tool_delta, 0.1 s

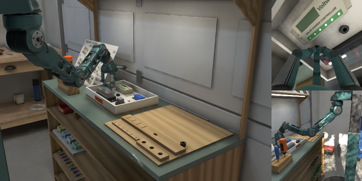R -154 499 1536, 1 100 1, -60 1 -80, 1, tips 0 -9 152, 7 4 153, -8 4 153. Base. Camera 1389, 0 32 95, 100 1 0

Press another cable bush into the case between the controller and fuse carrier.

R501501516499500500499t500505500i497499499m504498499 B500500500
